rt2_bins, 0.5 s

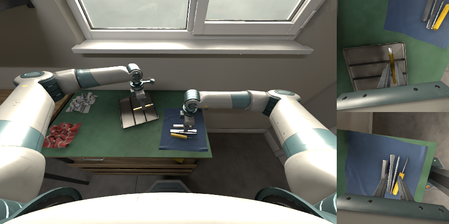R 488 -107 64, 1 0 -100, -100 3 -1, 33. L 626 171 107, -1 -1 -100, -93 -37 1, 14. Base. Head 0 52. Camera 132 1 689, 61 0 -79, 0 -100 0

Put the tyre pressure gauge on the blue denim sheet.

0 89 63 138 129 130 126 167 128 128 128 128 128 128 232 128 128 128 128 128
